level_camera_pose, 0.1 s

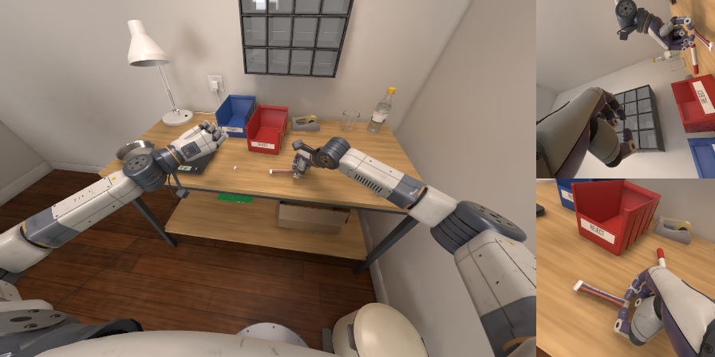R 100 487 513, -38 92 1, 1 0 100, 6, tips 18 31 107, 18 61 108, 6 43 65, -10 40 58, -21 40 52. L -162 297 491, 17 9 98, -93 35 13, 6, tips 17 -32 106, 18 -63 108, 6 -44 74, -10 -40 66, -21 -39 60. Head 8 46. Camera 1248, 0 71 70, 100 0 0
R525622378462592501501500600006t500500500i500500500m500500500r500500500l500500500 L459574373517509598407535513006t500500500i500500500m500500500r500500500l500500500 E500500

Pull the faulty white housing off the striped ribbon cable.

R522620376461592493483500598002t500502498i501496498m500501499r499501499l500501500 L462582367522502598403511521006l500500499
